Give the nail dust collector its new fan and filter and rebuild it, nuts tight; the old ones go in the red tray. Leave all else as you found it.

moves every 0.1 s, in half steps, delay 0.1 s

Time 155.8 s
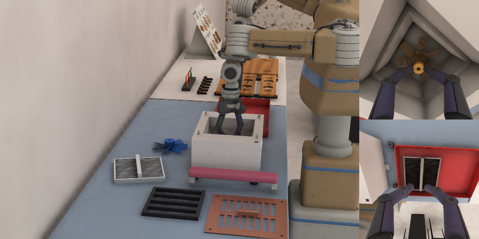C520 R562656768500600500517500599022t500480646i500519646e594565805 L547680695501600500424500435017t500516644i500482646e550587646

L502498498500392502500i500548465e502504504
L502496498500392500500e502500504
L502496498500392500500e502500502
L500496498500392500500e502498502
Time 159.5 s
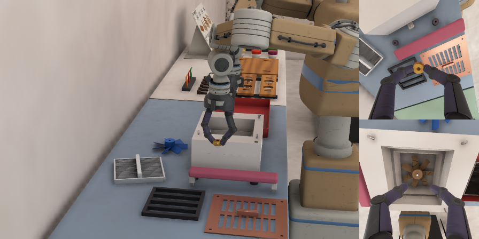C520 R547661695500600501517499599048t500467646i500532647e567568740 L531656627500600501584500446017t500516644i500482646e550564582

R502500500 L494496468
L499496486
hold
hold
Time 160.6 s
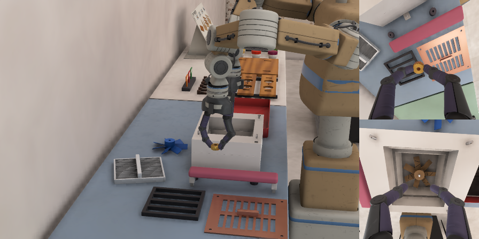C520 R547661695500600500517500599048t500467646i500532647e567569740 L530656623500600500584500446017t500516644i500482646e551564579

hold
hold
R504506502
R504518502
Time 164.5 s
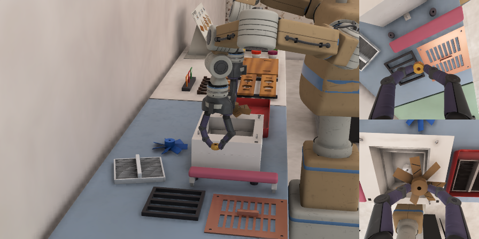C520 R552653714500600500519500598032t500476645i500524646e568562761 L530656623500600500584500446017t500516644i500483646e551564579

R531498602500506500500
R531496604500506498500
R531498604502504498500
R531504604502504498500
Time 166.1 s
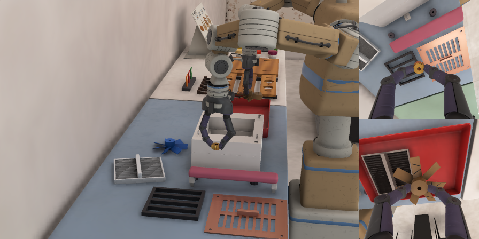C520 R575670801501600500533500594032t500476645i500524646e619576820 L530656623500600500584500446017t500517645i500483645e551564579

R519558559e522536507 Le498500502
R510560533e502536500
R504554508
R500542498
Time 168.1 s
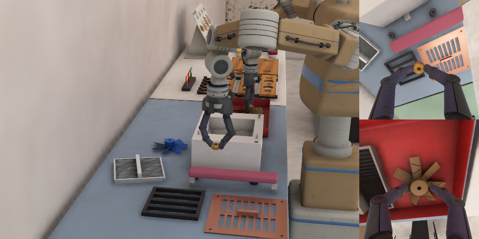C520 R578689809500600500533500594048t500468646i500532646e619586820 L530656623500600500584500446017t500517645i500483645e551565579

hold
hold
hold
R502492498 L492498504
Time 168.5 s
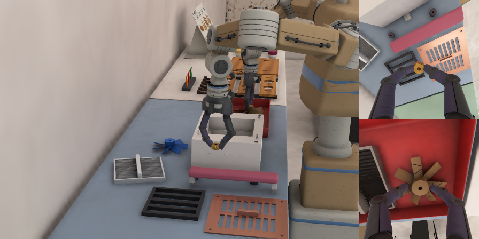C520 R577689809500600500533500594048t500468646i500532646e619586820 L530656623500600500584500446017t500517645i500483645e551565579

R502486498 L479498513
R502478498 L463498522
R500468498 L452496530
R486446491 L461496524
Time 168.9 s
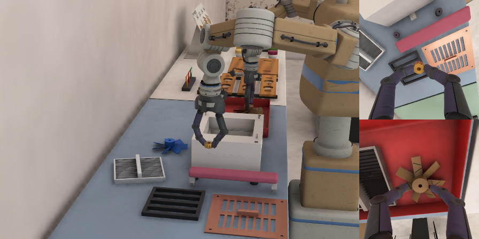C520 R577685809500600500533500594048t500468646i500532646e620584820 L523656628500600500584499446017t500517645i500483645e548565586

R471428481 L475498515
R452428468 L488498505
R434436459
R426448456
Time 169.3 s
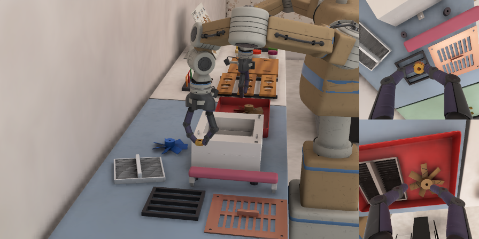C520 R567671803500600500533500594048t500468646i500532646e613579818 L519656630500600500584500446017t500517645i500483645e547565589

R424452452
R422454450e416464452
R420452450e419456444
R422454454
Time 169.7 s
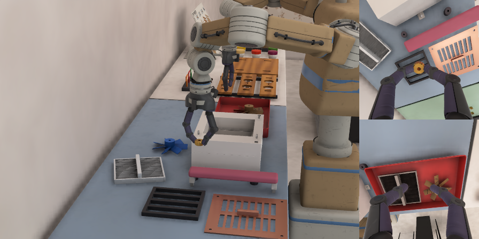C520 R549661793500600500533500594048t500468646i500532646e596571809 L519655630500600500584500446017t500517645i500483645e547565589

R420454454
R426462456
R438474459
R461494474e462490452
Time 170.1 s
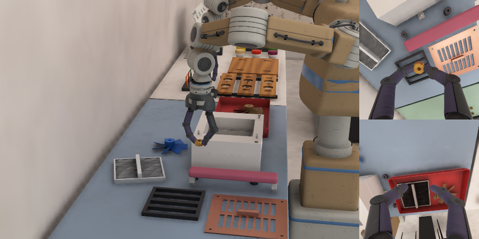C520 R533654783501600500533500594048t500467646i500532646e583567795 L519656630500600500584500446017t500517645i500483645e547565589

R485510489
R498508498
hold
hold
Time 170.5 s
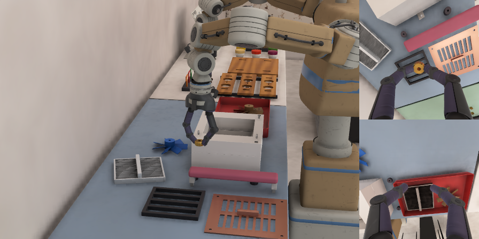C520 R530655782500600500533500594048t500467646i500532646e581567792 L519656630500600500584500446017t500517645i500483645e547565589

hold
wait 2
R504498500 L504498498
R506498500 L504498496
L502498496
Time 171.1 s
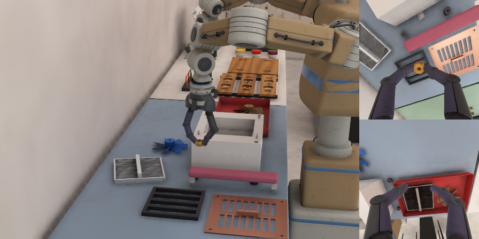C520 R531656782500600500533500594048t500467646i500532646e581567792 L519656630500600500584500446017t500517645i500483645e547565589

hold
hold
hold
B500501504
B500503515
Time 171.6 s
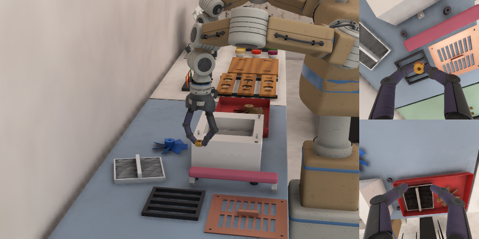C520 R531656782500600500533500594048t500467646i500532646e580567792 L519656630500600500584500446017t500517645i500483645e547565588

B501507530
B501511545
B501513556
B501515565
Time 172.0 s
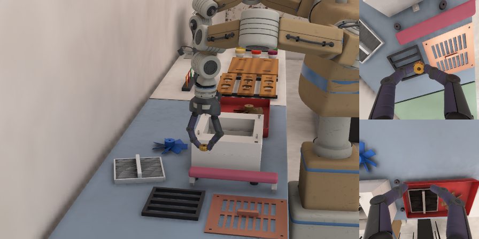C520 R520656767500600500523500597048t500467646i500532646e566567781 L524656615500600500589500455017t500517645i500483645e558565574

B502516570
B502516570
B501515565
B501513556
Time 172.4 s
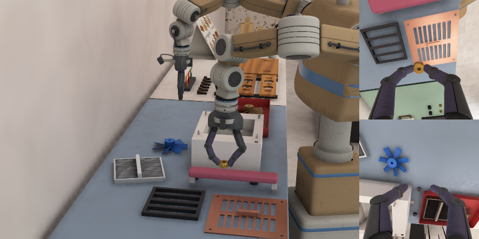C520 R502656735500600500503500600048t500467646i500532646e545567759 L538656587500600500597500474017t500517645i500483645e580565555

B501511545
B501507530
B500504515
hold
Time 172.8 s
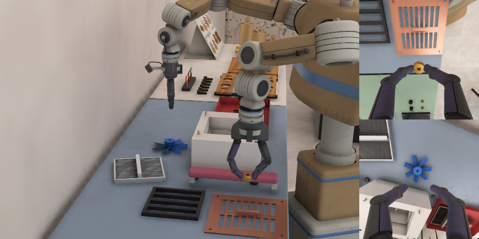C520 R496655715500600501491499600048t500467646i500532646e537567746 L549656572500600500599500486017t500517645i500483645e592565547

hold
hold
hold
hold
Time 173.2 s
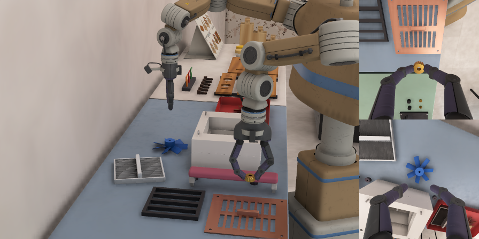C520 R496656716500600500491500600048t500467646i500532646e537567746 L549656573500600500599500486017t500517645i500483645e592565547

R504506500
R504518502
R502536502
R502552502
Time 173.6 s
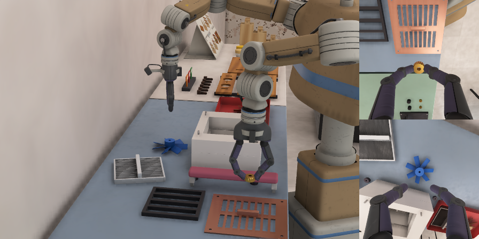C520 R496659716500600500491500600048t500467646i500532646e536569746 L549656573500600500599500486017t500517645i500483645e592565547

R502568502
R504578502
R504574502
R502560502
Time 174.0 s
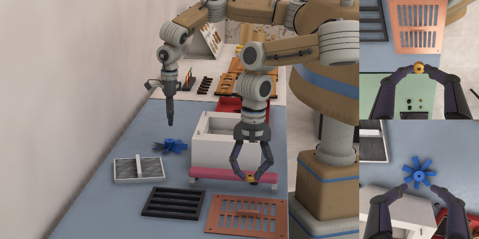C520 R496675716501600500491500600048t500467646i500532646e535580744 L549656573500600500599500486017t500517645i500483645e592565547

R502540502
R504522500
R504510500
hold
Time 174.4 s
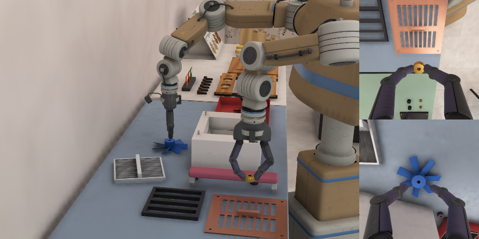C520 R496683716500600500491500600048t500467646i500532646e535584743 L549656573500600500599500486017t500517645i500483645e592565547

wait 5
R502496500
hold
hold
hold
R502502498
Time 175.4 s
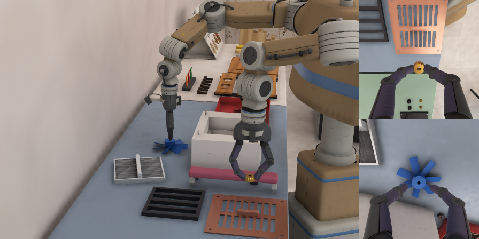C520 R496683716500600500491500600048t500467646i500532646e535584743 L549656573500600500599500486017t500517645i500483645e592565547

R502510498
R504520500
R504524502
R502520500
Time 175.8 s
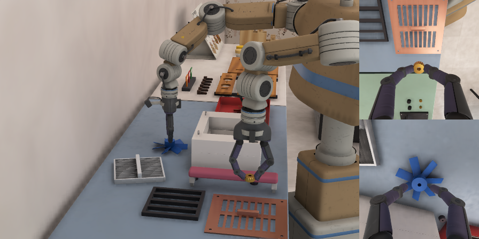C520 R496688716500600500491500600048t500467646i500532646e534587741 L549656573500600500599500486017t500517645i500483645e592565547

R502512500t500505500i500495500
R504506500t500511500i500489500
R504502500t500511500
Rt500503500i500496500
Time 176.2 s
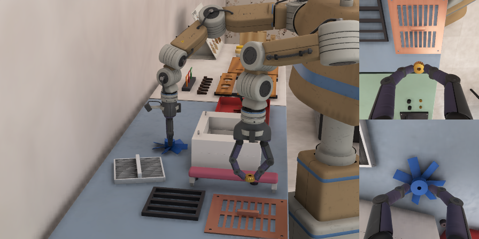C520 R495690716500600500491500600034t500475646i500526646e534589740 L549656573500600500599500486017t500517645i500483645e592565547

Rt500508497i500487496
Rt500516494i500475490
Rt500520492i500470487
Ri500471488
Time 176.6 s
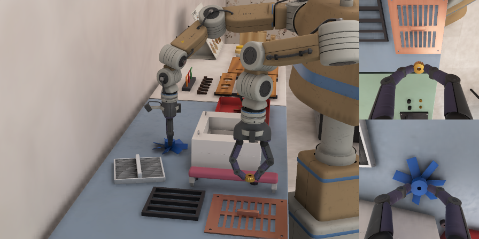C520 R495690716500600500491500600031t500476645i500524645e534589740 L549656573500600500599500486017t500517645i500483645e592565547

Rt500521492i500470488
hold
Rt500518493i500474490
Rt500512497i500483495
Rt500509498i500487497
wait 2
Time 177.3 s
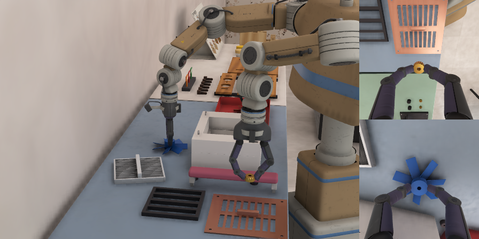C520 R495690716500600500491500600032t500476646i500524646e534589740 L549656573500600500599500486017t500517645i500483645e592565547

R504494500
R504490500
R502484500
R502476502
R504458502
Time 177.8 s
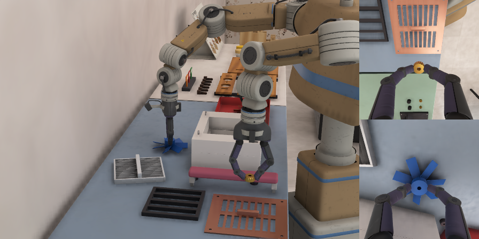C520 R495688716500600500491500600032t500476646i500525646e534587741 L549656573500600500599500486017t500517645i500483645e592565547

R504440500
R504418500t500510497i500484495
R504400500t500512496i500481494
R512396497t500515495i500478492 Lt500468481i500546466
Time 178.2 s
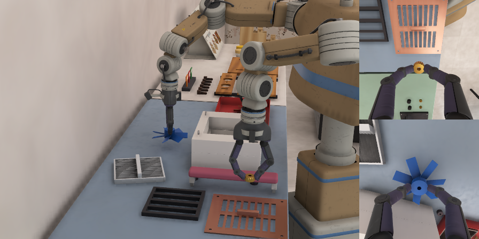C520 R495674716499600500491500600032t500476646i500524646e535576746 L549656573500600500599500486017t500517645i500483645e592565547

R522398491t500517494i500475491
R547418480t500519493i500472489
R575444472t500521492i500469487
R590468464i500470487e511468513 Lt500467480i500547465
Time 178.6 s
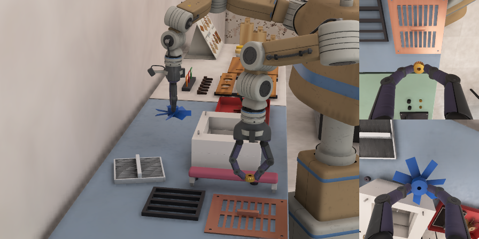C520 R503655713499600500491500600031t500476646i500524646e538566751 L549656573500600500599500486017t500517645i500483645e592565547

R598486461e508472500
R600498459e502484494
R598500459
R600500457
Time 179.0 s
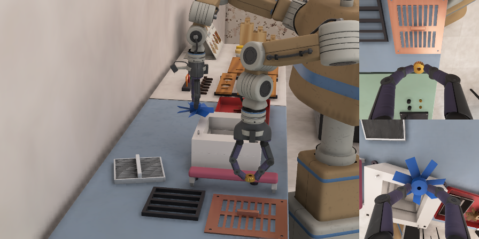C520 R523652705499600500491500600030t500476646i500523646e540561751 L549656573500600500599500486017t500516645i500483645e591565547

R600504459
R592512462
R582524466
R551538480
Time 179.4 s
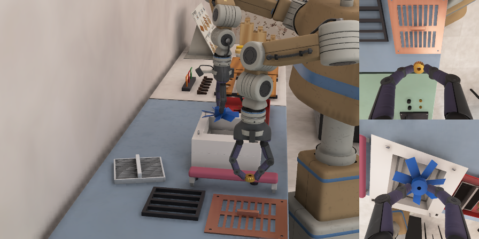C520 R543654696499600500491499600030t500476646i500523646e537562742 L549656573500600500599500486017t500516645i500483645e591565547

R520548493
R504548500
R502544502
R502532502
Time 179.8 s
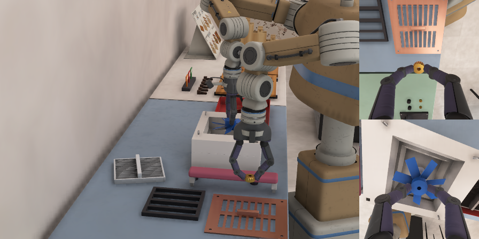C520 R547665694500600500491500600030t500476646i500523646e535571739 L549656573500600500599500486017t500516645i500483645e591565547

R502518502
hold
hold
hold
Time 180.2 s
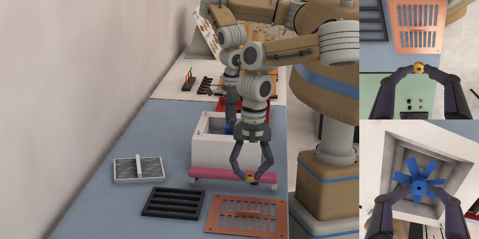C520 R547669695500600500491500600030t500476646i500523646e535573739 L549656572500600500599500486017t500516645i500483645e592565547

hold
hold
R502506500
R502516502
R502518502
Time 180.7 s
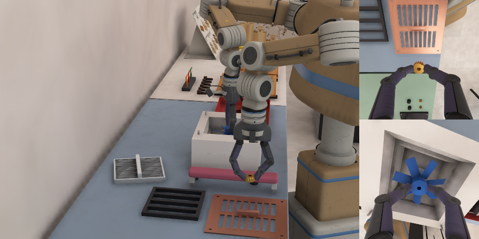C520 R547671695500600500491500600030t500476646i500523646e534574739 L549656572500600500599500486017t500516645i500483645e591565547

R502516502
R502514502
R502510500
R502508500
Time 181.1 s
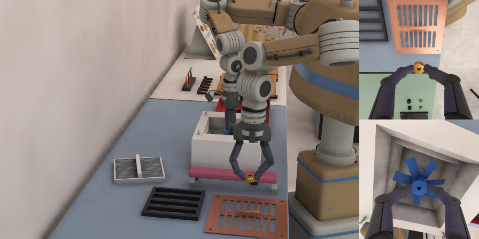C520 R547674695500600500491500600030t500476646i500523646e534577738 L549656573500600500599500486017t500516645i500483645e591565547

R502508500
hold
hold
hold
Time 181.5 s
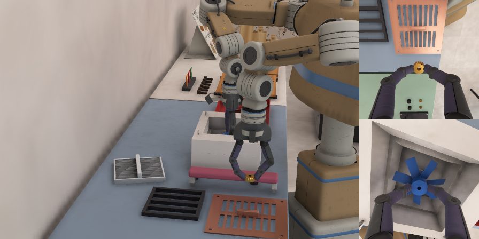C520 R547676695500600500491500600030t500476646i500523646e534578738 L549656572500600500599500486017t500516645i500483645e591565547

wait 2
R502510502500500498500e500502494
R502522502e496512496
R502528502
R502528502
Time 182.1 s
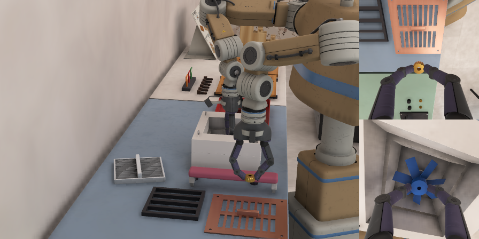C520 R547680695501600500491500600030t500476646i500523646e534581737 L549656572500600500599500486017t500516645i500483645e591565547

R502522500
R502516500t500516494i500477491
Rt500505499i500492498
Rt500499500i500501500
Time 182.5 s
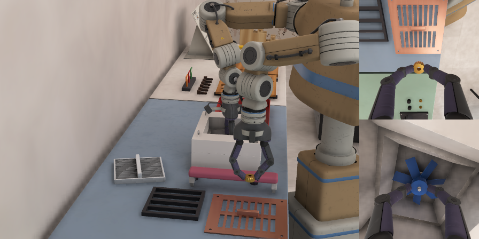C520 R547684695501600500491500600031t500476646i500524646e534584737 L549656572500600500599500486017t500516645i500483645e591565547

Rt500497500i500503500
Rt500495500i500504500
Rt500492500i500507500
Rt500494500
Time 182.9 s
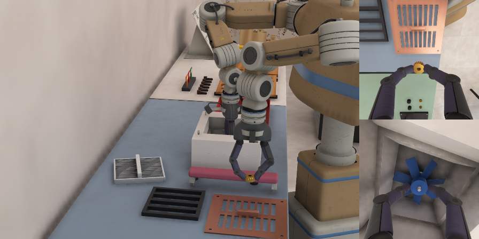C520 R547684695501600500491500600041t500471646i500528646e534584737 L549656572500600500599500486017t500516645i500483645e591565547

Ri500504500
hold
hold
R502490500 L503496514
R502478500 L502496532
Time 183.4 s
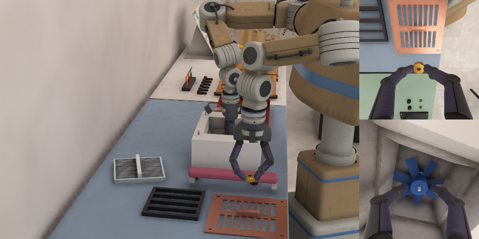C520 R547684695501600500491500600048t500467646i500532646e534583737 L549656573500600500599500486017t500516645i500483645e591565547

R502460502 L503496558500504500500
R504446502 L504496582500508500500
R502438502 L503496598500510500500
R500436504 L503496604500510500500
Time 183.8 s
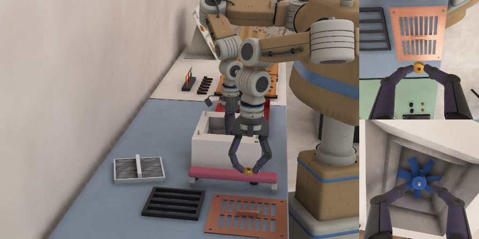C520 R547675695501600500491500600048t500467646i500532646e534576738 L549656587500600499598500482017t500516645i500483645e584565556

R487428511 L505496608502510500500e461498570
R473424523 L505496610502510500500e462498580
R452440538500500500500 L505496608500510500500e466500582
R433460553 L505498608500512500500e470506587
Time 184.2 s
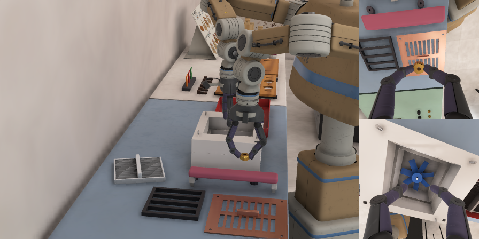C520 R542660698501600500491500600048t500467646i500532646e537565747 L549655611500600499597500475017t500516645i500483645e576565573

R429478557 L503496602502510500500e478504583
R435488551 L504496590502508500500
R454492538 L503496564
R475494521 L504498536502502502500
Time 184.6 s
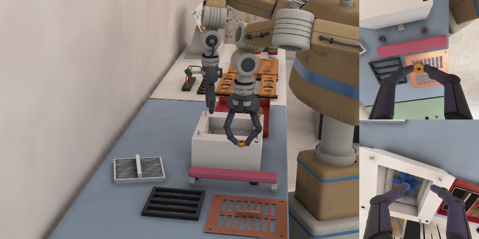C520 R527656710501600500491501600048t500467646i500532646e541565757 L549655632501600500595499468017t500516645i500483645e572566589

R490496506 L505498514
hold
R502498498500500502500 L502496498
hold
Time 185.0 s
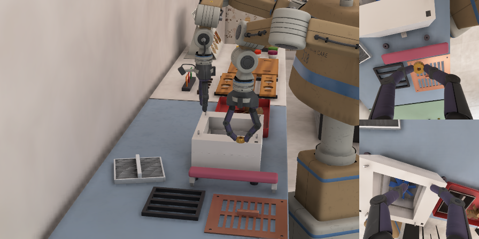C520 R525656711501600500491500600048t500467646i500532646e541565758 L549655635500600500595500468017t500516645i500483645e572566590

hold
B500499493
R504496498 B499496480
B499493465
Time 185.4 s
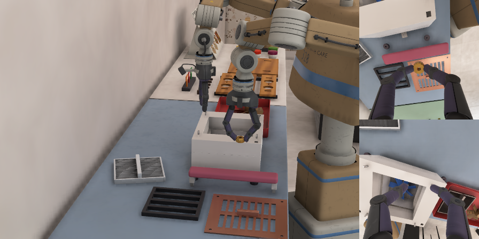C520 R526656713500600500492500600048t500467646i500532646e544565761 L549655637500600500594500466017t500516645i500483645e570566593

B499491453
B498489442
B497487435
B497486428
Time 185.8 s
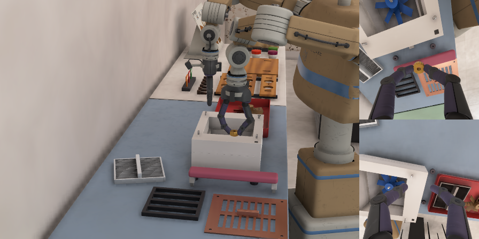C520 R534656733500600500508500600048t500467646i500532646e561565779 L545655654500600500588500452017t500516645i500483645e559566609

B498486427
B498487429
B497487434
L502498494500500500500 B498488440
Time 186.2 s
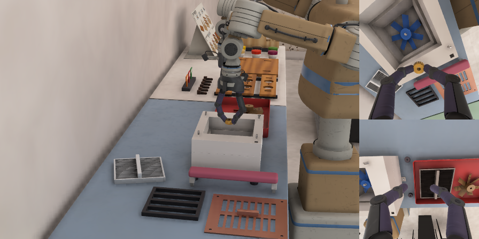C520 R551656759500600499529500596048t500467646i500532646e586565797 L545655679500600500576500434017t500516645i500483645e548566631

B498490450
B499493462
B499496476
hold
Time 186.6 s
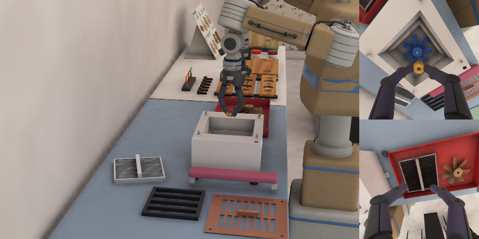C520 R564656773500600499542501591048t500467646i500532646e602564805 L547655694500600500566500425017t500516645i500483645e544566644

hold
hold
hold
L502498500
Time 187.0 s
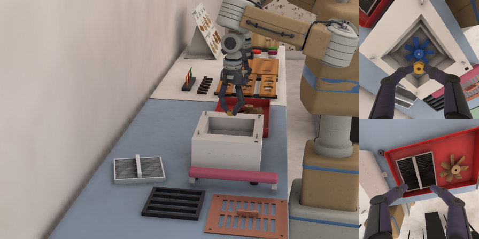C520 R565655773500600500542500591048t500467646i500532646e602565805 L547655695500600500565500424017t500516645i500483645e544566645

L502508498
L502522496500498500500
L502544496500496500500
L502562496500494500500
